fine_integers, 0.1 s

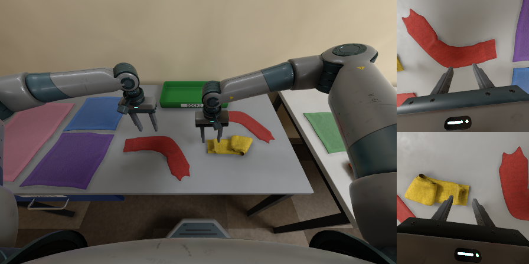R 523 -59 860, 0 -5 -100, 0 100 -5, 60. L 557 232 902, 0 0 -100, 0 100 0, 61. Base. Head 0 52. Camera 132 1 1417, 62 0 -79, 0 -100 0
52282,-5916,86011,4,31404,-822,6002,55729,23237,90181,-38,31379,-12,6060,0,0,0,1,9019

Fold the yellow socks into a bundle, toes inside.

52228,-5996,84879,7,31407,-822,6002,55738,23219,90179,-36,31380,-16,6060,-1,14,-1,-1,9015
